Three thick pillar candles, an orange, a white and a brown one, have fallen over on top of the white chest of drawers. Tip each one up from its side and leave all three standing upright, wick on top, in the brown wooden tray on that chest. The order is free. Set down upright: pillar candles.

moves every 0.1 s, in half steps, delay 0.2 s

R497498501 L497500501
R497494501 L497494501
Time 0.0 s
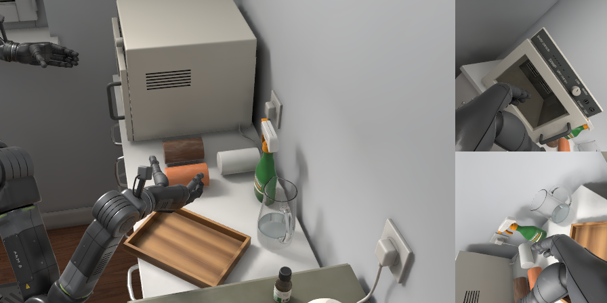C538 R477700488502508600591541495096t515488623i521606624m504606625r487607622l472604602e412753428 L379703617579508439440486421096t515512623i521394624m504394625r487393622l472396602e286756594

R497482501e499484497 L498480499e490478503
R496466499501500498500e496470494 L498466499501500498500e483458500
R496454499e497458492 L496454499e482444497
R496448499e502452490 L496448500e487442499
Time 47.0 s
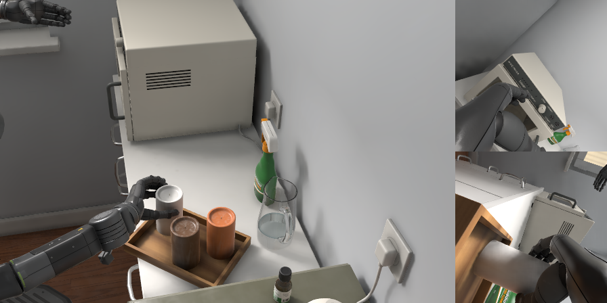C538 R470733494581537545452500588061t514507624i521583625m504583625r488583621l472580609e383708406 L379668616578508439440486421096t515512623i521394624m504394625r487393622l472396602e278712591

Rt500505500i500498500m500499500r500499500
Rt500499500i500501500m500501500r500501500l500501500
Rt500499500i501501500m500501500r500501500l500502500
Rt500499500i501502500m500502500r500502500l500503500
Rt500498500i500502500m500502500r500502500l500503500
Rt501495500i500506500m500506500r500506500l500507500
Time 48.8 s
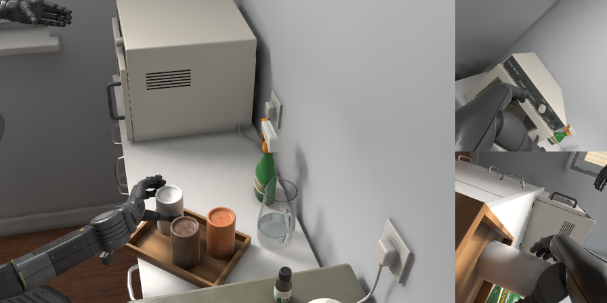C538 R470733494581538545452500588089t514495624i521598625m504598625r488599622l472599605e383708406 L379668616578508439440486421096t515512623i521394624m504394625r487393622l472396602e278713591

R489464496
R484450491
R477438489e478486489
R469430486e462506504
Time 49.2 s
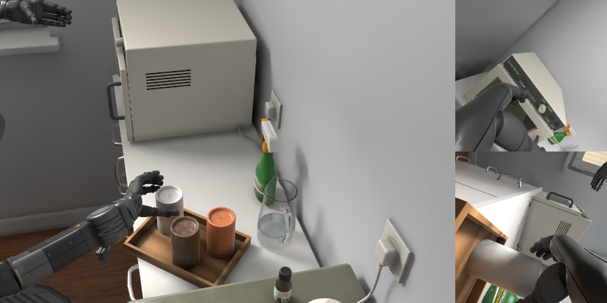C538 R468726493581538545452500588089t514495624i521598625m504598625r488599622l472599605e382704403 L379668616578508439440486421096t515512623i521394624m504394625r487393622l472396602e278713591

R461428480e448524518
R454432475e441534528
R454442475e447528526
R459452479e458518520
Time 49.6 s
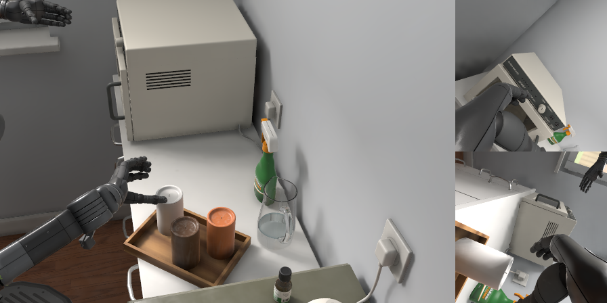C538 R461713489581538545452500588089t514495624i521598625m504598625r488599622l472599605e375706404 L379668616578508439440486421096t515512623i521394624m504394625r487393622l472396602e278712591

R469464486e471512514
R480476492e482510512
R491488496e493506508
Re499502504
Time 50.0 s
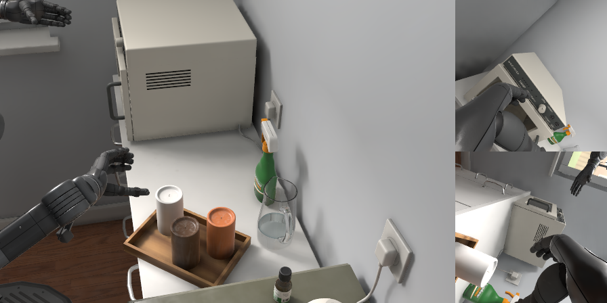C538 R453703484581538545452500588089t514495624i521598625m504598625r488599621l472599605e365711409 L379668616578508439440486421096t515512623i521394624m504394625r487393622l472396602e278713591

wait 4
R501500503
R503500503
hold
hold
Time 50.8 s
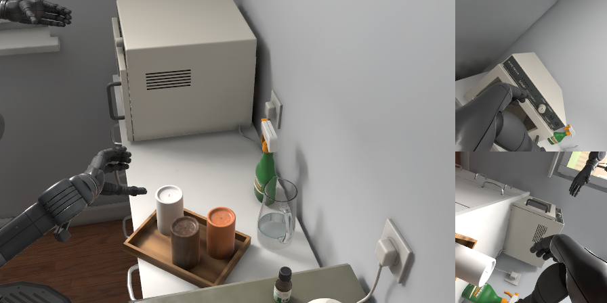C538 R452703484581538545452500588089t514495624i521598625m504598625r488599621l472599605e364711409 L379668616578508439440486421096t515512623i521394624m504394625r487393622l472396602e278713591

hold
hold
hold
hold
